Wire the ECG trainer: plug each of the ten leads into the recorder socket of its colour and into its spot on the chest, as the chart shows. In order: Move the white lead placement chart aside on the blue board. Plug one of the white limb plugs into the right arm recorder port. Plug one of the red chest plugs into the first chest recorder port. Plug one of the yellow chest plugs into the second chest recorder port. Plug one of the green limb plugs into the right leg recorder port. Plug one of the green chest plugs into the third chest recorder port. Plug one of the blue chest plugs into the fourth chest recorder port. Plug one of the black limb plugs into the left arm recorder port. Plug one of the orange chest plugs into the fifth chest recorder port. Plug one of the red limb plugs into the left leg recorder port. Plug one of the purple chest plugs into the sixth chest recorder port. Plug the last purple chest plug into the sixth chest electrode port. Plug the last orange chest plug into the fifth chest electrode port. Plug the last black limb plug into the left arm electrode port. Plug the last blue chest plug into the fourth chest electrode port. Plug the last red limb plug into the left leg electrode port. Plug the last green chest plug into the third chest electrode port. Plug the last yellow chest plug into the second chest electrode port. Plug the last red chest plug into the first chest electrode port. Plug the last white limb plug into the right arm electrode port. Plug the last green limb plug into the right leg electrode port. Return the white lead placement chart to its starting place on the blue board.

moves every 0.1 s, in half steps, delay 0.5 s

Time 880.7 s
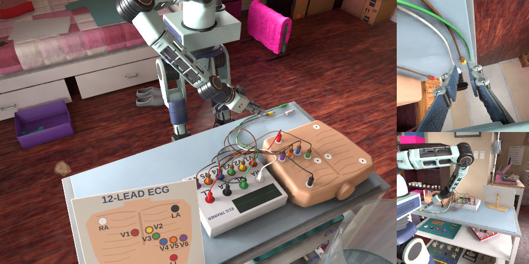C544 R559702491571562535456500590021e451595486

R506518502
hold
R500504500498500499479
hold
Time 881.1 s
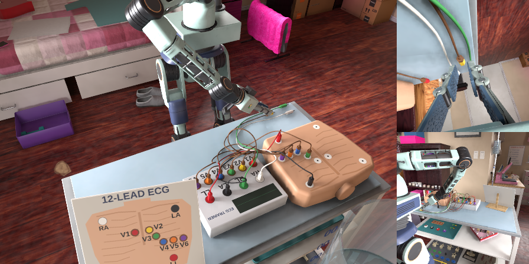C544 R569706496570562536455499589021e458599481

hold
hold
hold
hold
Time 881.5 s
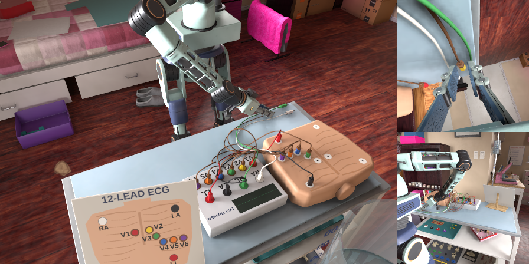C544 R570709497570562536455499589021e460602480

hold
hold
R500476494494500505500
R497446491490496512500
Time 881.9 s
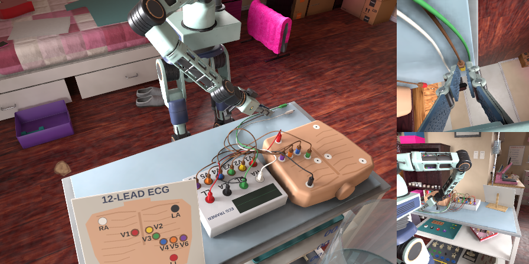C544 R569709498570561536455499589013e460602480

R495418490486492519500
R495406482483490522500
R500414473481486526500e584350533
R508430467481484527500e597372537
R515446459482486530500
